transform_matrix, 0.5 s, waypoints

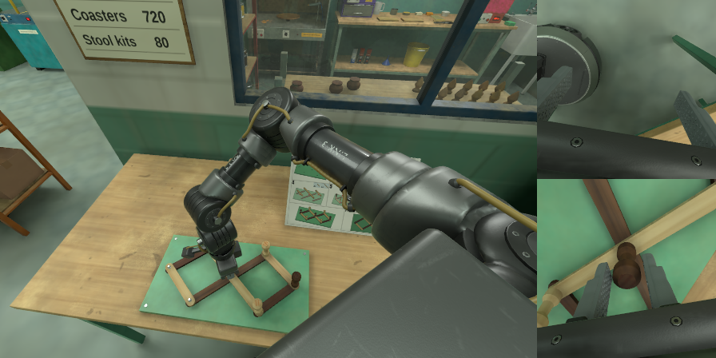R 417 -87 90, 0 0 -100, 99 -16 0, 34. L 331 450 163, 0 0 -100, 99 13 0, 110. Base. Camera 118 -42 766, 59 -36 -72, -52 -85 0
right matrix: 0.161 0.987 0.002 0.417 0.987 -0.161 -0.003 -0.087 -0.003 0.003 -1.000 0.090; gripper: 0.034
left matrix: -0.125 0.992 -0.001 0.331 0.992 0.125 0.003 0.450 0.003 0.000 -1.000 0.163; gripper: 0.110
base: 0.000 0.000 0.000

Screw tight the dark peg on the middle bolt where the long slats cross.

right matrix: -0.825 0.564 0.002 0.418 0.564 0.825 0.000 -0.088 -0.002 0.001 -1.000 0.090
